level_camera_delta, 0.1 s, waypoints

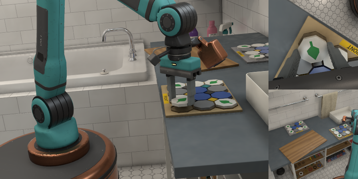R 100 377 1008, 0 100 0, -69 0 72, 57. Camera 415, -3 32 95, 100 9 0

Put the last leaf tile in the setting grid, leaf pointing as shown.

R499507499500501500490
